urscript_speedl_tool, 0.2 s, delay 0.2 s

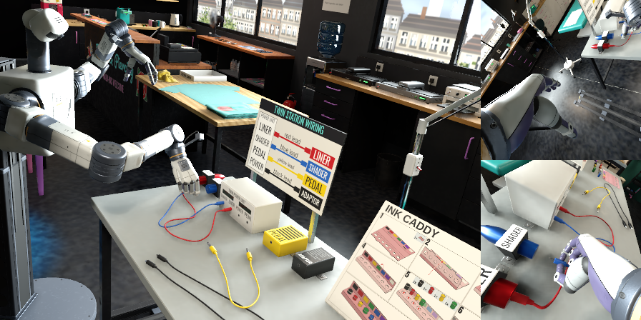R -97 705 1482, 15 96 22, 50 12 -86, 0, tips 17 35 105, 19 56 108, 7 45 62, -10 42 56, -22 41 51. L -383 404 1901, 0 100 0, -100 0 6, 96, tips 15 12 123, 21 -106 124, 4 -106 125, -13 -107 122, -28 -104 102. Base. Camera 726, 4 35 94, 99 -11 0

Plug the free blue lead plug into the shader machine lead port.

speedl(in_tool([0.031, -0.002, 0.009, -0.02, 0.01, 0.09]), a=5) # right
rq_move(254) # right
set_thumb([0.000, 0.000, 0.000]) # right
set_index([0.000, 0.000, 0.000]) # right
set_middle([0.000, 0.000, 0.000]) # right
set_ring([0.000, 0.000, 0.000]) # right
set_little([0.000, 0.000, 0.000]) # right
speedl(in_tool([0.000, 0.000, 0.000, 0.00, 0.00, 0.00]), a=5) # left
rq_move(0) # left
set_thumb([0.000, 0.000, 0.000]) # left
set_index([0.000, 0.000, 0.000]) # left
set_middle([0.000, 0.000, 0.000]) # left
set_ring([0.000, 0.000, 0.000]) # left
set_little([0.000, 0.000, 0.000]) # left
set_base([0.000, 0.000, 0.00])
